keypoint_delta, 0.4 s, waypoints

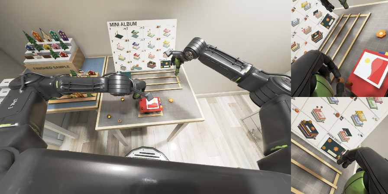R 179 453 508, 0 100 -1, -9 1 100, 74, tips 15 2 125, 24 91 126, 6 91 125, -10 40 66, -21 39 60. L -27 466 311, 0 100 0, -44 0 -90, 3, tips 18 -34 106, 18 -58 108, 6 -45 63, -10 -42 56, -22 -41 51. Base. Head 5 57. Camera 547, 0 84 55, 100 0 0

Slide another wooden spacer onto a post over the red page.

R500500500501500496500500505t500501500i500500500m500499500r500501499l499500499 L502505499502500504498500496t501496497i501506497m500500500r500500500l501501501 B500500500
